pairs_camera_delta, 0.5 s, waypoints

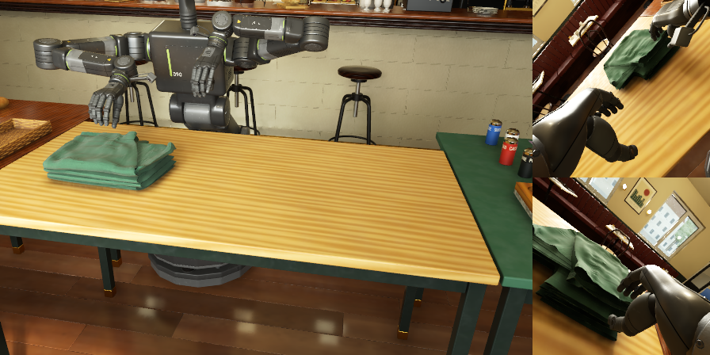R -492 -172 1462, -10 99 -1, -15 -3 -99, 44, tips 15 17 124, 21 76 126, 4 76 125, -12 77 122, -28 79 109. L -204 -289 1532, -2 91 42, 43 -37 82, 69, tips 15 -5 124, 21 -89 126, 4 -89 125, -12 -89 121, -28 -92 108. Base. Camera 1339, 2 -91 -42

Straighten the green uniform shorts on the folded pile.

R: position x=-3 y=+31 z=-36 rotation rx=-2.3 ry=-0.2 rz=+0.3 grip=+1 thumb thumb_x=+0 thumb_y=-1 thumb_z=+0 index index_x=+0 index_y=-1 index_z=+0 middle middle_x=+0 middle_y=+0 middle_z=+0 ring ring_x=+0 ring_y=+0 ring_z=+0 little little_x=+0 little_y=-1 little_z=+0 | L: position x=+0 y=+0 z=+0 rotation rx=+0.1 ry=+0.0 rz=+0.0 grip=+1 thumb thumb_x=+0 thumb_y=+0 thumb_z=+0 index index_x=+0 index_y=+1 index_z=-1 middle middle_x=+0 middle_y=+1 middle_z=+0 ring ring_x=+0 ring_y=+0 ring_z=+0 little little_x=+0 little_y=+0 little_z=+0 | base forward=+0 left=+0 turn_left=+0.0
